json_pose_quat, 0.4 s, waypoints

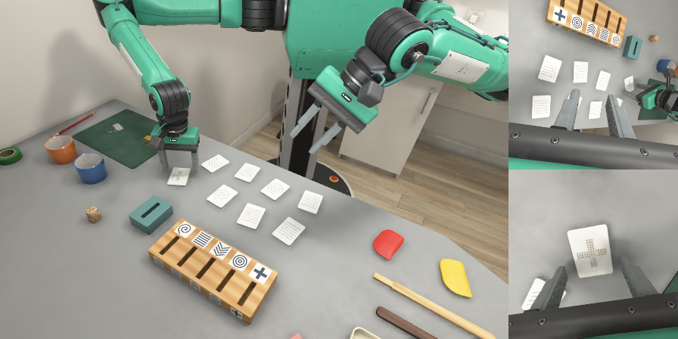R 439 -458 24, 0 0 -100, -7 -100 0, 72. L 626 -175 254, -1 -51 -86, -44 -77 46, 36. Camera 1078 -298 566, -76 5 -65, 3 100 5
{"right": {"position": [0.439, -0.458, 0.024], "rotation": [0.002, -0.999, 0.036, -0.001], "gripper": 0.072}, "left": {"position": [0.626, -0.175, 0.254], "rotation": [0.261, 0.939, -0.219, 0.058], "gripper": 0.036}}

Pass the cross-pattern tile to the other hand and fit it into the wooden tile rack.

{"right": {"position": [0.439, -0.459, 0.014]}}
